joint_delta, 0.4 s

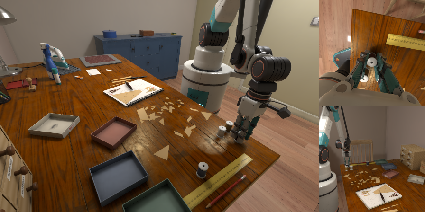R joints -30 36 158 0 90 -27, 455 247 39, 0 0 -100, 84 -54 0, 24. Torso joints 65. Camera 990 154 425, -76 -36 -53, -45 89 5

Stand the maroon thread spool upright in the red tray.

R504461463500500496494
